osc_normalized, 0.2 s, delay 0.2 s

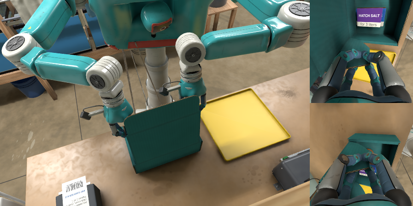R 519 -97 176, 25 8 -97, -86 48 -18, 1, tips 0 -7 123, 8 0 123, 0 8 123, -8 0 123. L 450 119 179, 25 8 -97, -44 -88 -18, 2, tips 0 7 123, 7 0 122, 0 -8 123, -8 0 123. Base. Camera 838 28 753, -59 -4 -80, 2 100 -7

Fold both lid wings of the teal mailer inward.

[-0.045, -0.012, -0.040, 0.039, -0.132, -0.007, 1.00, 0.000, 0.000, 0.000, 0.000, 0.000, 0.000, 0.000, 0.000, 0.000, 0.000, 0.000, 0.000, -0.043, -0.016, -0.048, 0.040, -0.129, 0.011, 1.00, 0.000, 0.000, 0.000, 0.000, 0.000, 0.000, 0.000, 0.000, 0.000, 0.000, 0.000, 0.000, 0.000, 0.000, 0.000]
